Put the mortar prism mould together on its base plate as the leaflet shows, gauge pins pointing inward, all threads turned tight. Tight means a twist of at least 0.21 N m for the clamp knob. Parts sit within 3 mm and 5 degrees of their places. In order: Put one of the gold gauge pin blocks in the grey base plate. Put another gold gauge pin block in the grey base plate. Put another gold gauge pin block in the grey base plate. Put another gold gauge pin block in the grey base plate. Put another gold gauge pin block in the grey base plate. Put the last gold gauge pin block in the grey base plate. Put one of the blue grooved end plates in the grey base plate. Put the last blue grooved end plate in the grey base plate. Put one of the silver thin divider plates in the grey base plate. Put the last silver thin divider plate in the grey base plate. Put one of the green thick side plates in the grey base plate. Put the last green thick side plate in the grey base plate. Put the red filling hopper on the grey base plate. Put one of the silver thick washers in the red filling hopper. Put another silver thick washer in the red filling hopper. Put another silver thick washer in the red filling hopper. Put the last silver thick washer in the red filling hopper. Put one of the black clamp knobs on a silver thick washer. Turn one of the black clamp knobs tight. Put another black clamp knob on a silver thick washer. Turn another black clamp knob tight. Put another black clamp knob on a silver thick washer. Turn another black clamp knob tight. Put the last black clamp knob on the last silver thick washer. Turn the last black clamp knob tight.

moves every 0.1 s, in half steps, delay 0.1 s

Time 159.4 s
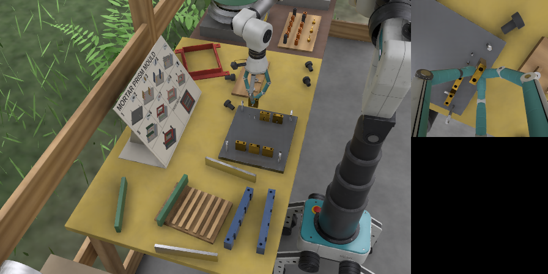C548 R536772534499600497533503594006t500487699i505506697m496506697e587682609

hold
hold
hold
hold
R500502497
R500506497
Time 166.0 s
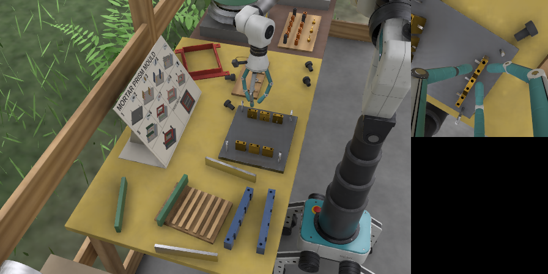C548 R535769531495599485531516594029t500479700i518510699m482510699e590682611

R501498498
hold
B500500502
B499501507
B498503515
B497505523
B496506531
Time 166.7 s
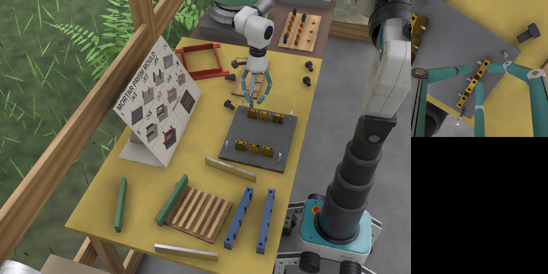C548 R534769528495599485529516594029t500479700i518510699m482510699e588683610

B495508539
B495509546
B494510553
B493510559
B492511564
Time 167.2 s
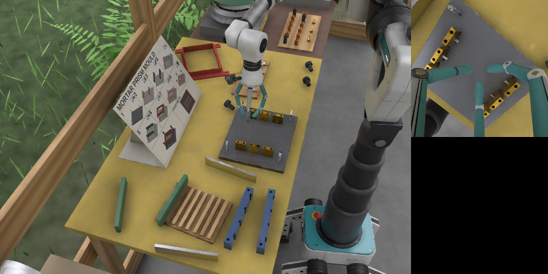C548 R529769508498599485514516598029t500479700i518510699m482510699e569683597

B491513569
B490514573
B490514577
B490514580
B490515581
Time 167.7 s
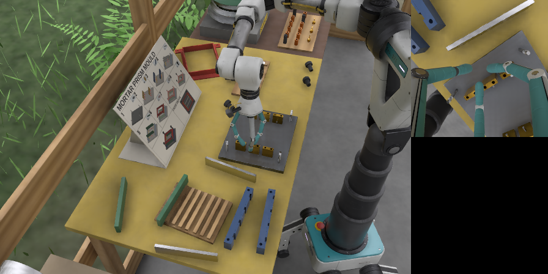C548 R528769473502599485488516598029t500479700i518510699m482510699e543683569

B489515582
B489515583
B489515583
B490515581
B490515579
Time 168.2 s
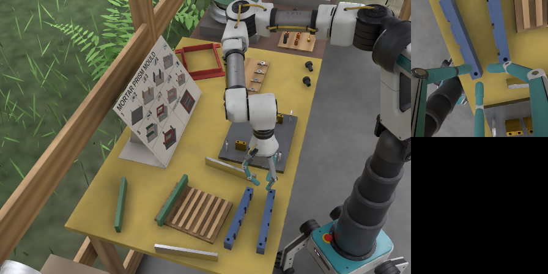C548 R539769433507599486458516589029t500479700i518510699m482510699e523683529

B490514576
B490513572
B491512568
B492512563
B493511557
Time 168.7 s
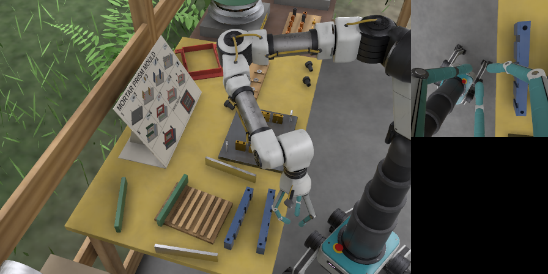C548 R559769401510599489435515574029t500479700i518510699m482510699e516683489

B494509551
B495508545
B495507538
B496506530
B497504522
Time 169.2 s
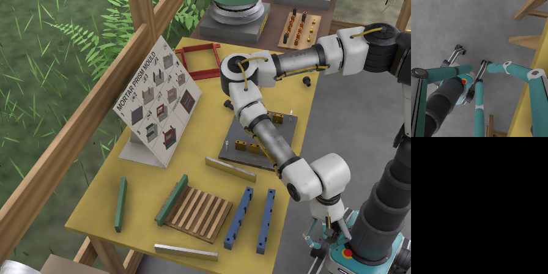C548 R576769383512599491422515561029t500479700i518510699m482510699e518683463

B499502513
B499501506
R502498501
hold
hold
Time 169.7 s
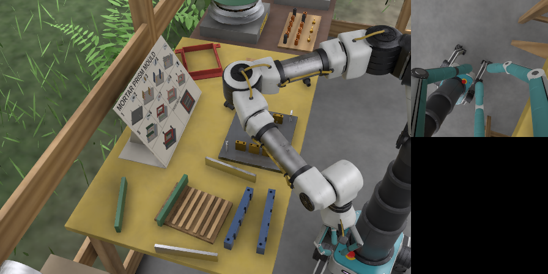C548 R581769380513599491419516557029t500479700i518510699m482510699e520683456

hold
R496498505503514500500t500495500i504502500m496502500
R489498514506530499500t500489500i509505500m491505500
R475498524508554499500t500485500i513507500m487508500
R466498532510572498500i510506500
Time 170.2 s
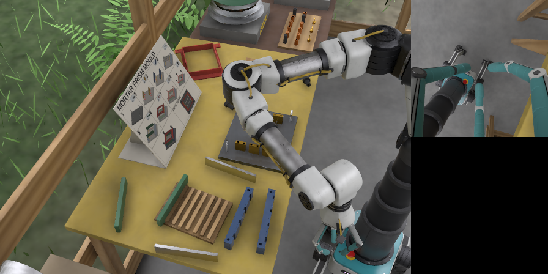C548 R580769381513599492423515562038t500474700i522512699m478512700e519683457

R458498538513586497500m495503500
R456498541513594497500t500499500
R454500543513598497500e494492557
R454500543513598497500
R454500543513598497500
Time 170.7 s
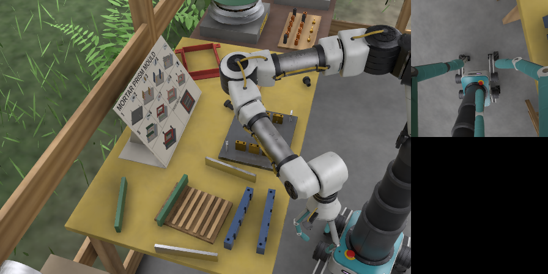C548 R571769388510599493472510595060t500463700i532518699m469518700e518682467

R454498543511600499500
R454498543513600500500
R453498541512600502500
R453498541510600500500
R453500541509600502500e503492557
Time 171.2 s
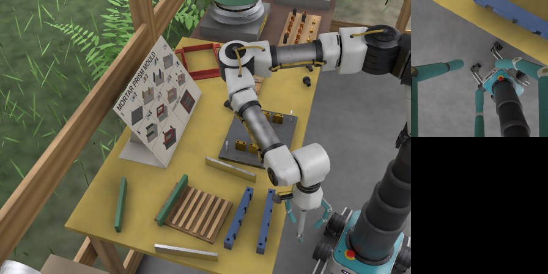C548 R560770397507600495542501591060t500463700i532518699m469518700e517681478

R454500543509600502500e503488557
R454500543509598502500
R453498541507598504500
R453498541506598502500
R456498541505596504500
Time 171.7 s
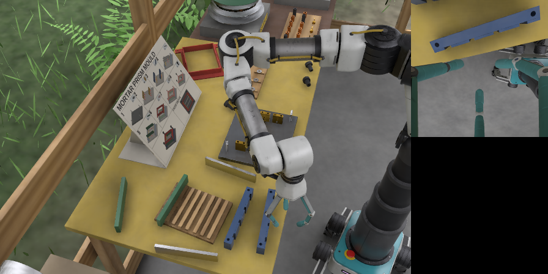C548 R550770406503600498591498541060t500463700i532518699m469518700e518680489

R458498538505592504500
R466498532505576504500
R475498524503558503500
R487498515502534501500
hold
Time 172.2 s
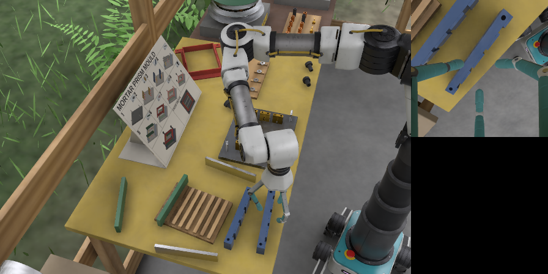C548 R541770413501600500598499482060t500463700i532518699m469518700e519680498

R502498501
R503498500
hold
hold
R502514501
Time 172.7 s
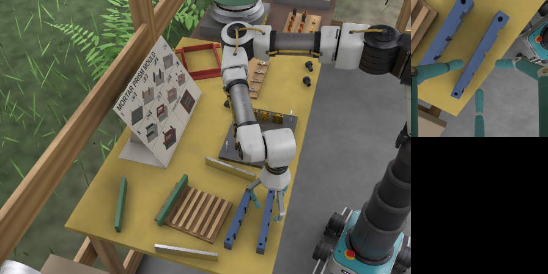C548 R540770414500600500597500475060t500463700i532518699m469518700e520680498

R499530502
R499548502
R497558503
R500558503
R502554501e499508492
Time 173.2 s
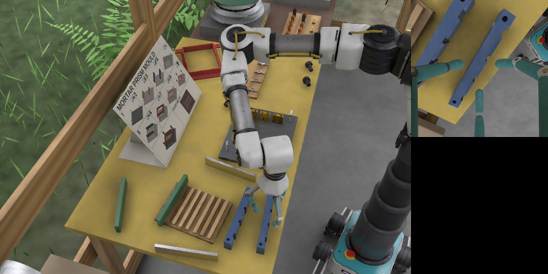C548 R539778414501600500597500475060t500463700i532518699m469518700e520682498

R503546500500500503500
R503538500
R503524500
R502512501
hold
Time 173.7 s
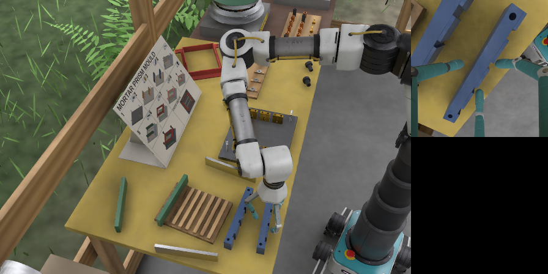C548 R539787414499600500597501475060t500463700i532518699m469518700e519684495

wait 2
Rt500503500i498499500m503499500
Rt500509500i493496500m507496500
Rt500512500i490494500m510494500
Rt500513500i490494500m510494500
Rt500513500i490494500m510494500
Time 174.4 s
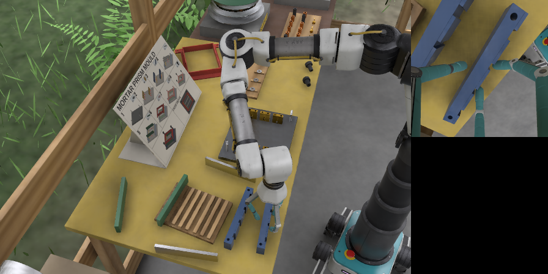C548 R539788414499600500597501475045t500472700i525515699m475515700e519684495

Rt500513500i499500500m506497500
Rt500506498i494495498m507495498
Rt500517493i481486492m519486492
Rt500527488i467478485m531478484
Rt500531486i469477484m530477483
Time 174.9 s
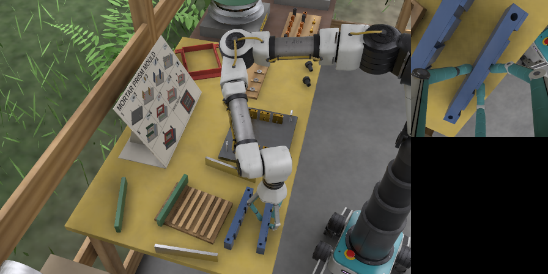C548 R539788414499600500597501475026t500480700i516512699m486512699e519684495

Rt500533486i483478490m517477489
Rt500530488i488477491m513476490
Ri489476491m512475490
Ri490475491m511475491
hold
Rt500531487i492475491m509474491
Ri493475492m508474491
R502496501
R502494501i495474493m506473492
R502482501
R500464500i497474493m504473492
R500436500
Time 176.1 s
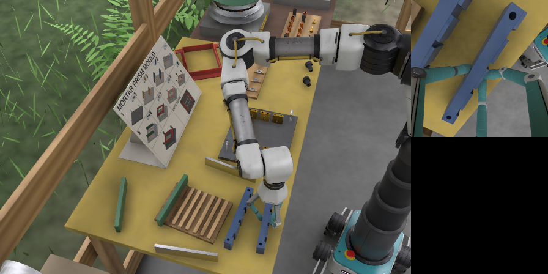C548 R539788414500600500597500475015t500478699i505508696m495508696e519684495

R504406498i498475493m503475493
R506370505500498500500
R504358517500490500500
R501378543500472500500
R498414571502456501500
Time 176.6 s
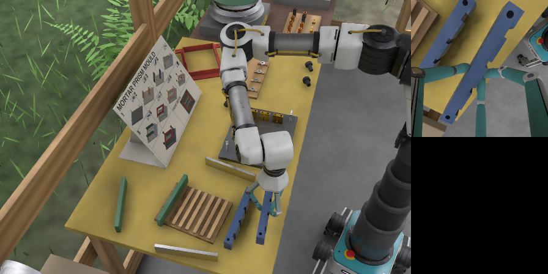C548 R539770415500600500597500476015t500476699i506507696m494507696e520679500

R496450593502444501500t500536486i499476494
R495472600502438501500
R496484603499434502500
R496490603499434502500
R496490603500434500500
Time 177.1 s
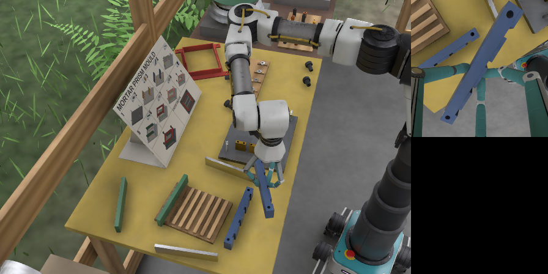C548 R537761432500600500599500514015t500476699i506507696m495507696e527676520

R496490603502434501500e570494604
R495490600502434501500e576494599
R495490600500434503500e584494596
R497488601500434503500e592490596
R496488603500436503500
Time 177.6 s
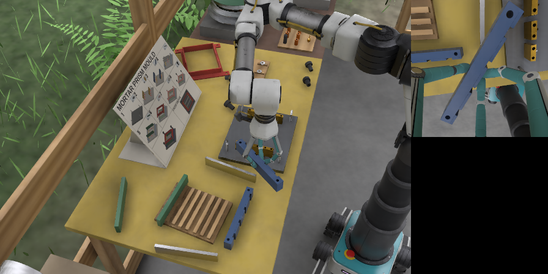C548 R535761454500600500582500558015t500476699i506507696m495507696e541674541

R497488601502436501500
R495488600500436500500
R496492590500442500500
R496494577499450502500t500534488i478484487m522484487
R500502557499462502500e560492534
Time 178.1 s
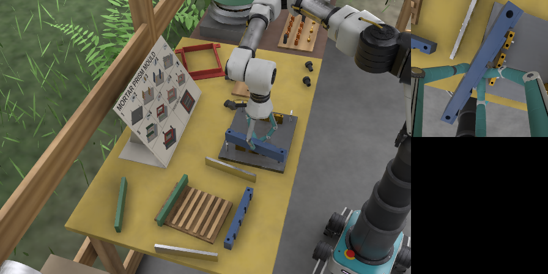C548 R533761474500600500548500588015t500476699i506507696m495507696e560671557

R501506537502476501500e536500519
R502504517502486501500
Rt500525491i477484487m523483487
R502510501500498500500t500519494i476487488m524486488
Rt500489506i508505506m492504506
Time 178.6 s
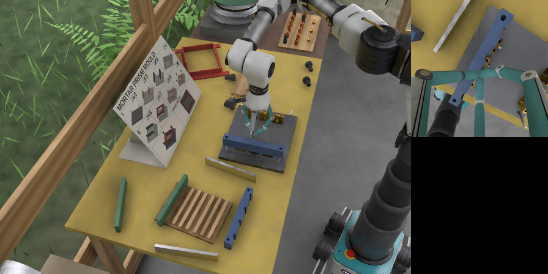C548 R532763482499600500531500595000t500495694i504502694m497502694e568670562

Rt500493505i505503505m495502505
Rt500496504i503502504m496502504
Rt500502501
Rt500510496i486492494m514492494
Rt500508496i487493494m513492494
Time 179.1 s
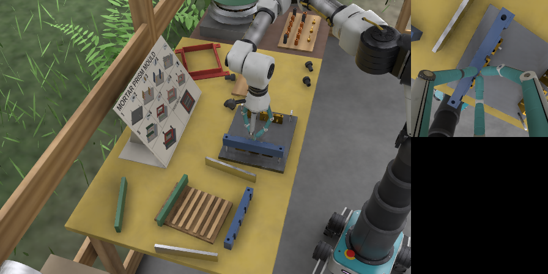C548 R532764482500600500531500595007t500490700i508505700m492505700e568670562

Rt500494499i503502498m498501498
Rt500478502i519512502m481511502
Rt500474502i525515502m475515502
hold
hold
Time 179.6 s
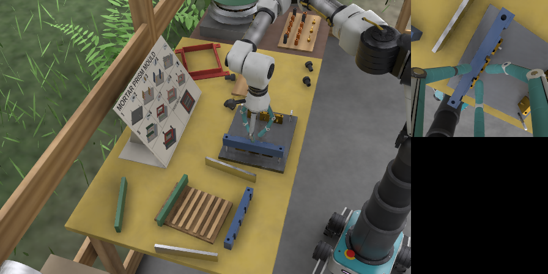C548 R532764482500600500531500595036t500473699i521512699m480511699e568670562

hold
hold
R501502498
R501514498
R501526498
R500534497
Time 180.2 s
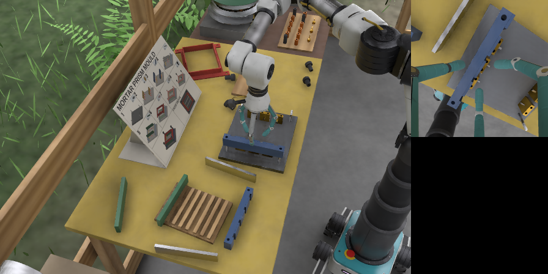C548 R532765482500600500531500595055t500466699i530517699m470517699e567670561

R500536497
R500536497
R501528498
R501518498
hold
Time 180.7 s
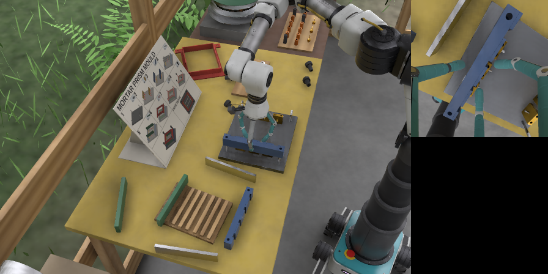C548 R532772482500600500531500595055t500466699i530517699m470517699e565670560

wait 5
R500496497
hold
hold
hold
Rt500502500i498499500m502499500
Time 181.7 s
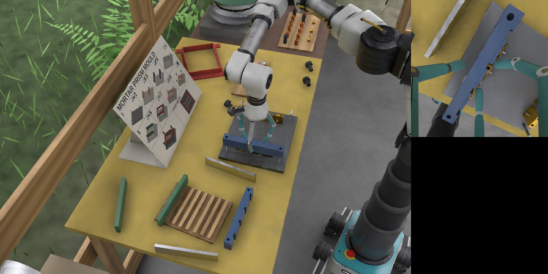C548 R532773482500600500531500595055t500466699i530517699m470517699e564670560

Rt500507500i494497500m507497500
Rt500512500i490494500m510494500
Rt500512500i490494500m510494500
Rt500512500i490494500m510494500
Rt500499500i490495500m510494500
Ri501500500m511493500
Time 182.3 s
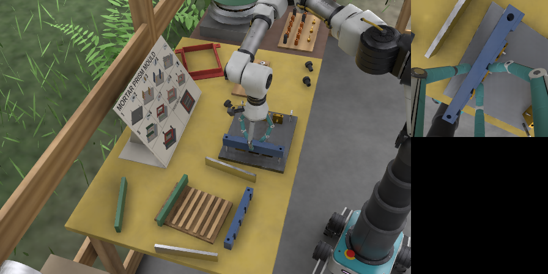C548 R532773482500600500531500595031t500478700i519511700m481511700e564670560

Rt500512496i490492495m511492495
Rt500525492i477485489m522485488
Rt500535487i465479482m531479480
R503498497i472480485m526479484
Ri476479486
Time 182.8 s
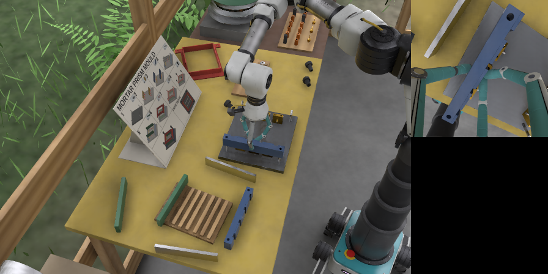C548 R532773482500600500531500595016t500479699i505510696m496510696e564670560

Rt500533488
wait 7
R504496501494500501500e520508511
R505496504489500504500
R506496505484502507500
R508494506484502507500
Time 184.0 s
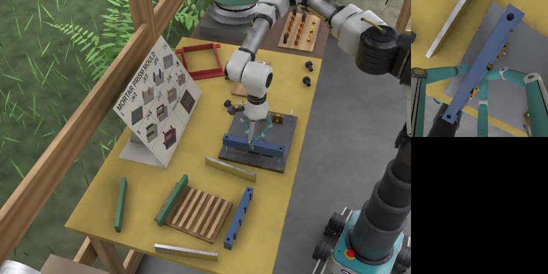C548 R532773482499600497531504595015t500479699i504510696m497510696e566671561

R505494504488500505500
hold
hold
R504496498497500500500
hold
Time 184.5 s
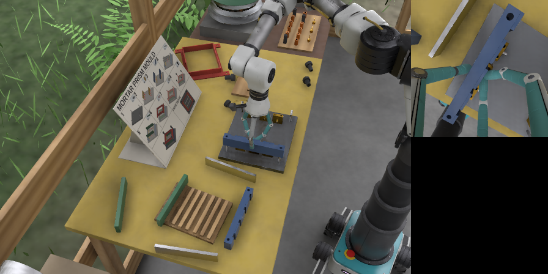C548 R532773483496599490531510594015t500479699i504510696m497510696e573671564

hold
hold
R506494502490500502500
R509496505482502506500
R509498505482502506500
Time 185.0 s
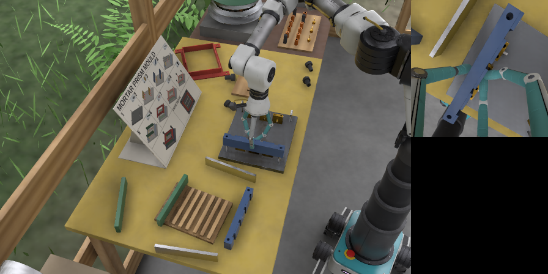C548 R532773483496599487531513594015t500479699i505510696m497510696e574671565

R509502502
R507504501
R506502499501500498500
R504500498507500498500
R503500497510500498500
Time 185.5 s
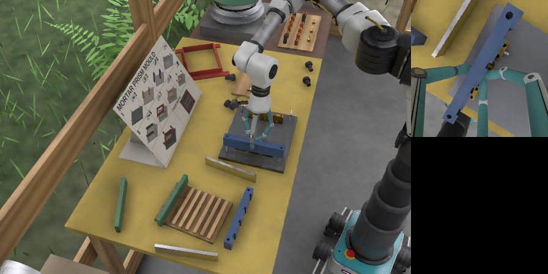C548 R532774483493598482532519593015t500478699i505509696m497509695e581671568

R501500498508498496500
R500500500
R499500502
R499502502503500500500m523479486
hold
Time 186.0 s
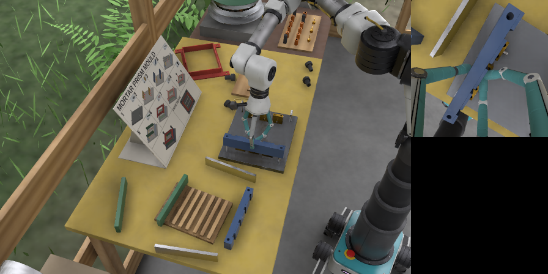C548 R532774483495599486531515594015t500479699i504509696m497509696e577671566

R502502501503500500500
R503504500
R506506499e497510497
R504508498
R504512498503500500500
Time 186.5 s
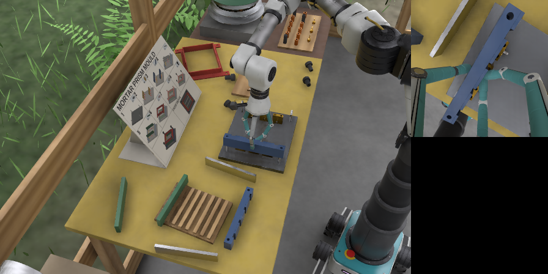C548 R532774483495599486532514594015t500479699i504509696m497509695e576671566

R501522496504500498500
R499530494508500496500
R499530494
hold
hold
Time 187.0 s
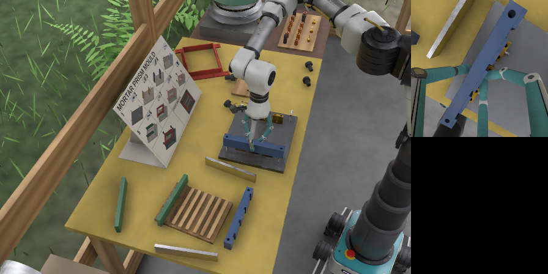C548 R532777482496599489532511594015t500479699i504510695m497510695e573672564

hold
R501506498
R501500498t500525492i482484491m517484491
R501498498t500509498i494494498m506494498
Rt500499500i501500500m499500500
